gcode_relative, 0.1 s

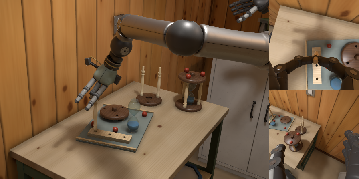R 489 -195 1271, 67 50 -55, 66 -73 15, 126, tips 0 -75 145, 23 74 147, 0 74 147, -23 74 147. L 612 547 1013, 34 24 -91, 42 -91 -8, 7, tips 0 16 130, 23 -102 129, 0 -9 131, -23 -102 129. Base. Camera -293 1260 1558, 64 -65 -40, -70 -71 5

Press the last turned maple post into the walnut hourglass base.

T2 G91 G1 X-0.1 Y0.2 Z6.2 A0.0 B0.0 C0.0 S0.0
T2 M100 (thumb) 0.0 -6.0 -4.3
T2 M100 (index) 0.0 2.3 2.3
T2 M100 (middle) 0.0 7.9 -8.0
T2 M100 (ring) 0.0 2.1 1.6
